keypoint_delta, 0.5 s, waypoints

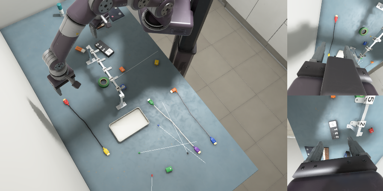R -167 1088 834, 1 100 1, -67 1 -74, 79. L -286 1013 467, -4 100 -3, 73 5 68, 61. Base. Camera 1292, 5 92 39, 100 -5 0

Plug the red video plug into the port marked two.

R502499498500501501500501501 L503500498498499501498499501 B503498494
